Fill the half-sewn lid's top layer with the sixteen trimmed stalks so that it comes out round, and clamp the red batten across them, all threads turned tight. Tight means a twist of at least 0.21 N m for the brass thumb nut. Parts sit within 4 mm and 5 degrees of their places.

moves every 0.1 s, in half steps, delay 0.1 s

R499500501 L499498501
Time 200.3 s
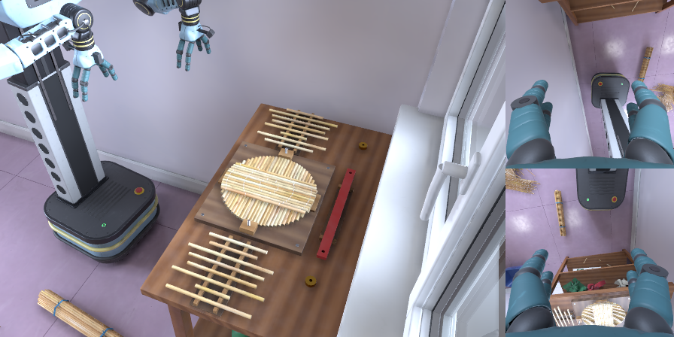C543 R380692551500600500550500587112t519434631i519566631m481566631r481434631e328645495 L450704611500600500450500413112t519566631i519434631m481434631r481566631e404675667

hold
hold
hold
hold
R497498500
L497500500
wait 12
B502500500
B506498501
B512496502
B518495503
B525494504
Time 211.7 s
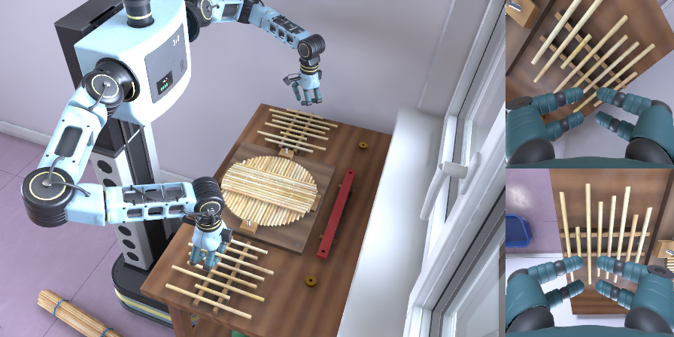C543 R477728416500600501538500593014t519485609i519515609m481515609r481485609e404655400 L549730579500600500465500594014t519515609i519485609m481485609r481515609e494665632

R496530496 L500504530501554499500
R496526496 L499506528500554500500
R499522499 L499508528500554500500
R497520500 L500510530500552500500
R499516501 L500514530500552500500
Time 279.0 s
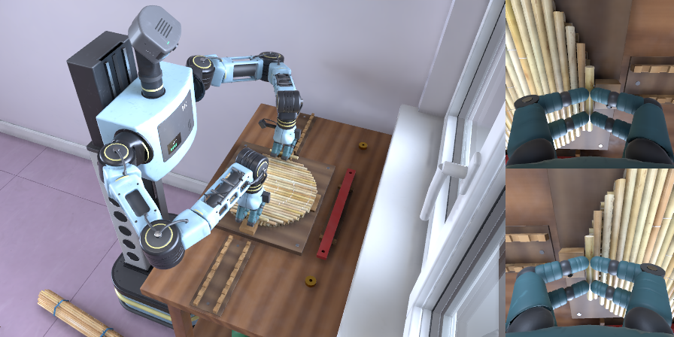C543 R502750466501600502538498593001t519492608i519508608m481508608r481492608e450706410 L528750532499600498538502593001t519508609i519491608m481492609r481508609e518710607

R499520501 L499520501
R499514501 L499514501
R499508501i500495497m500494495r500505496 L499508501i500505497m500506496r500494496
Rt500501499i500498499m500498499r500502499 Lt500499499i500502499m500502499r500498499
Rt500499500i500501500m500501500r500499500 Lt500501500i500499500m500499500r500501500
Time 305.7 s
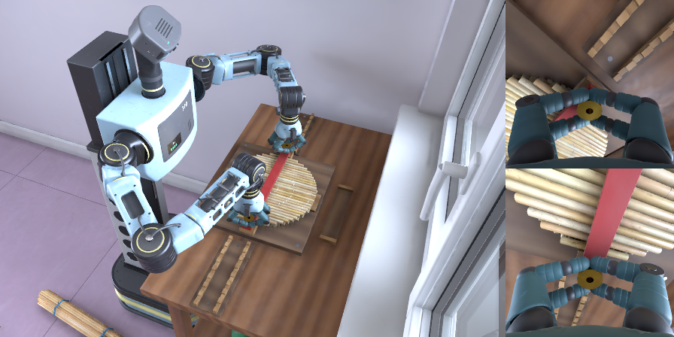C543 R500749460500600500598500481000t519492607i519508607m481508607r481493607e445706408 L531749538500600500597500525000t519505608i519492608m481494608r481507607e516706612

R497498500500650497500 L499498501499654499500
R497498500500650500500 L499498501499654499500i500508495
R497498500500648500500e500502500 L499498501499652499500t500499499i500504497m500503497r500496498
R497498500501648499500t500503498i500496497m500495496r500504497 L499498501500638500500t500505501i500497500m500496500r500503501
R497498500500650497500t500501499i500499499m500498499r500501499 L499498501500562500500t500510501i500492501m500491501r500508502
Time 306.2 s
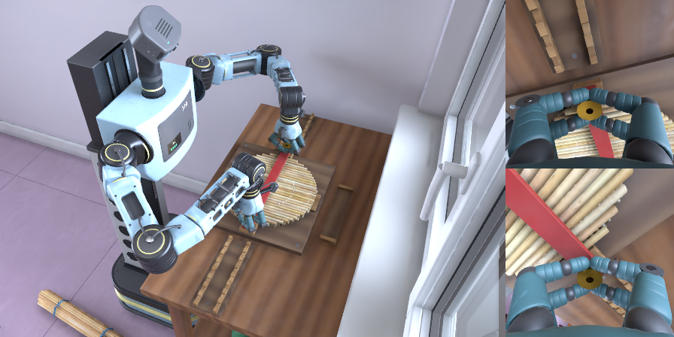C543 R500749460500600500539500408000t519492607i519508607m481508607r481493607e445708408 L531749538500600500573500432000t519506608i519492608m481494608r481507607e516706612

R497498500500636497500t500499500i500501500m500501500r500499500 L499498501500474500500t500510501i500492501m500490501r500509502e502496496
R497498500500560500500t500497500i500503500m500503500r500497500 L499500501500400500500t500509500i500492501m500491501r500508501
R497498500500472500500t500495500i500505500m500505500r500495500 L500500500500362500500i500496501m500493501r500506501
R497498500500400500500t500494500i500508500m500507500r500493500 L499500499500348500500t500501500i500499500m500498500r500501500
R497498500500364500500t500494501i500508501m500507501r500493501 L499498499500344500500t500498500m500501500
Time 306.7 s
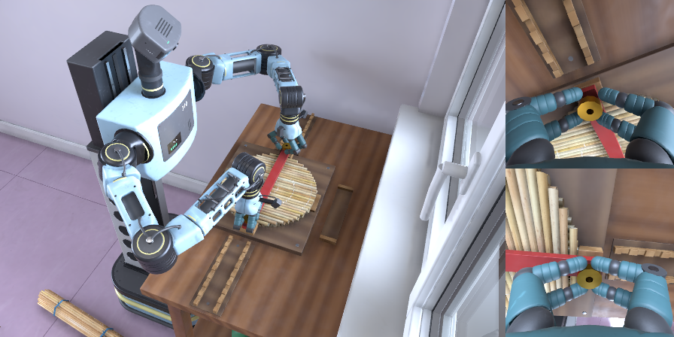C543 R500749460500600500476500403005t519489608i519510608m481511608r481490607e445708408 L531749538500600500578500438018t519518609i519483609m481483609r481517609e516706612

R497498500500348500500t500495501m500504501e501492499 L497498500500344500500e500498497
R499500501500344500500t500498501i500502501r500498501 L497498500500342500500
R499500501500342500500t500500501i500499501r500500501 L497498500500342500500
R499500501500342500500 L497500500500342500500
R499498499500342500500t500501500 L499500501500342500500
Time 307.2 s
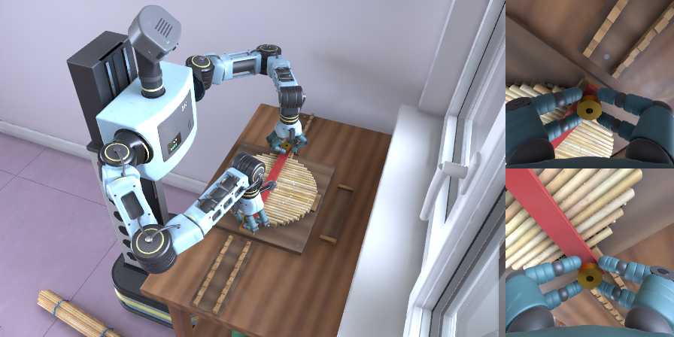C543 R499749460500600500565500424018t519483609i519517609m481516609r481483609e445707408 L531749538500600500594500534016t519516609i519483609m481484609r481517609e516706612

R499498499499342501500e503490500 L499500501500342500500
R499498499499342501500 L499498501500342500500e502498496
R499500501499342501500 L497498500500342500500
R499498501500342500500 L497498500500342500500
R499500501500342500500 L497500500500342500500
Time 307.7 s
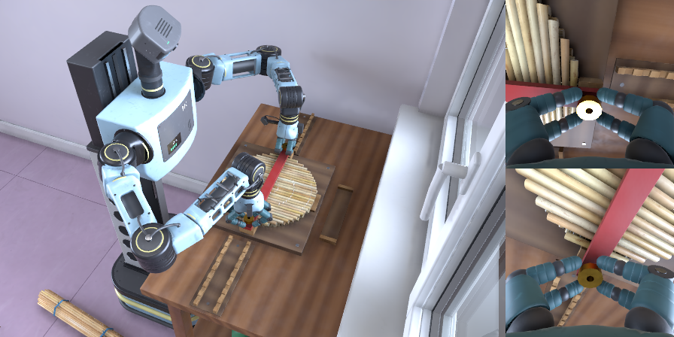C543 R500749460500600499599500517016t519483609i519516609m481516609r481484609e445706408 L531749538500600500518500598016t519516609i519483609m481484609r481517609e516706612

R497500500500342500500 L499500501500342500500
R497500500500342500500 L499500501500342500500
R497500500499342501500 L500498500500342500500e501496499
R499498501499342501500 L499498499500342500500
R499498501499342501500e503492500 L499498499500342500500
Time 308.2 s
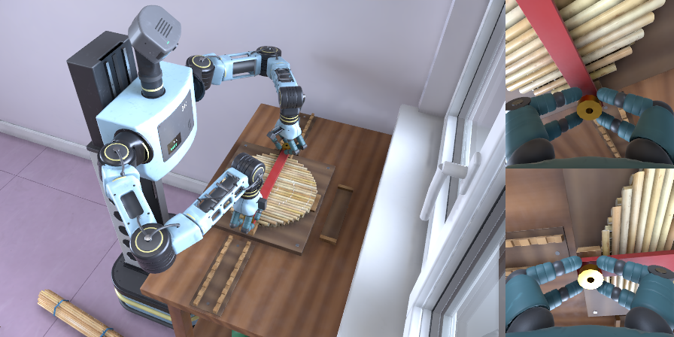C543 R499749460501600500536500593016t519483609i519516609m481516609r481484609e445706407 L531749538500600500425500566016t519516609i519483609m481484609r481517609e516707612

R499498501500342500500 L497498500500342500500
R497500500500342500500 L499498501499342499500
R499500499500342500500 L499500501499342499500
R499498499500342500500 L499500501499342499500
R500498500500342500500e504492502 L497500500500342500500t500495500i500505500m500505500r500495500
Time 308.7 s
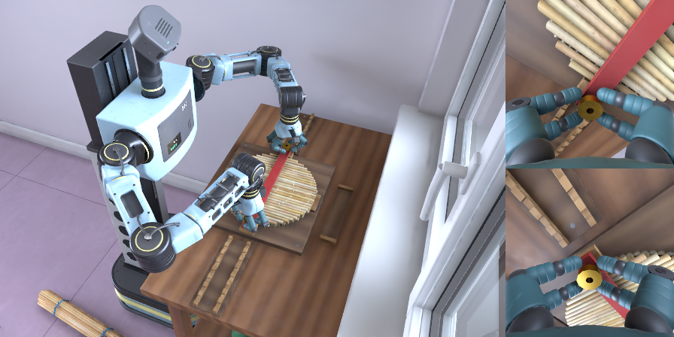C543 R499749460500600500438500578016t519483609i519516609m481516609r481484609e445705407 L531749538500600500405500469016t519516609i519483609m481484609r481517609e516707612

R499498501499342499500 L497498500500342500500e502500496
R499500501499342499500t500505500i500495500m500495500r500505500 L497498500500348500500i500505500m500505500r500495500
R497500500499342499500 L499498501500386500500t500495500i500505500m500505500r500495500
R497500500499348501500t500505500i500495500r500505500 Lt500501500i500505500m500500499r500499500
R497498500500386500500t500505500i500495500m500495500 Li500505500m500499500r500501500
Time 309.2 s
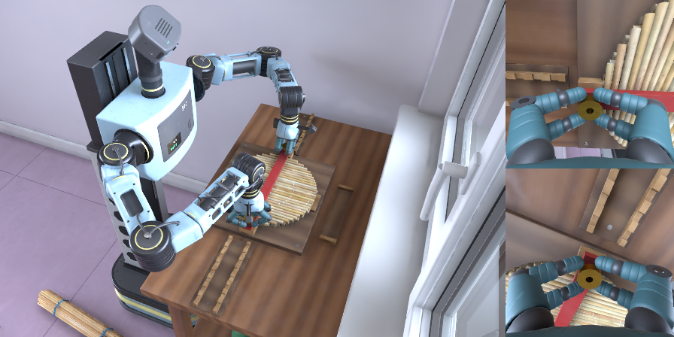C543 R500749460500600500401500487010t519487609i519513609m481513609r481487609e445704407 L531749538500600500474500404006t519511609i519489609m481489609r481511609e516707612

R497498500500432500500t500505500i500495500m500495501r500499500 Li500505500
Rt500505500i500500499 Lt500498500i500501499m500502499r500498499
Rt500505500m500495500 Lt500495498i500504496m500506497r500494497
Rt500501499i500498499m500499499r500502499 Lt500493496i500507493m500509494r500490494
Rt500503497i500494497m500496496r500506497 Li500508493m500509494r500490494
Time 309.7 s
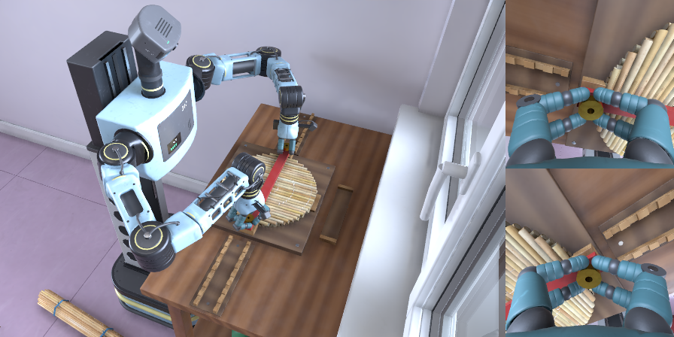C543 R500749460500600500419500441002t519492610i519511609m481509610r481486610e445704407 L531749538500600500486500401002t519511609i519492609m481490608r481510609e516708612

Rt500505495i500490494m500492493r500509494 Lt500495497i500509494r500491494
Rr500509494 Lt500495497
R499498501500508500500i500493496m500493496r500507496 L497496500500508500500
R499498501500524500500 L497496500500522500500m500508495
R499498501500554500500 L497498500500552500500t500495497
